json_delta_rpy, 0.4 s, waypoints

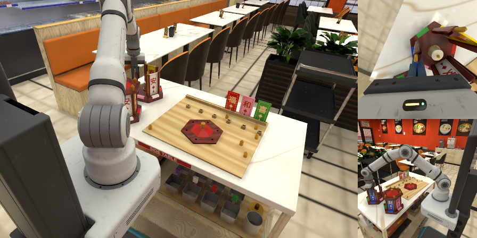R 613 342 1021, 1 0 -100, 62 -79 1, 2. Base. Camera -255 -366 1528, 73 36 -58, 48 -88 6

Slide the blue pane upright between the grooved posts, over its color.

{"arm": {"position": {"x": -0.2, "y": -0.1, "z": -0.3}, "grip": 0.14}, "base": {"forward": -0.1, "left": 0.0, "turn_left": 0.0}}
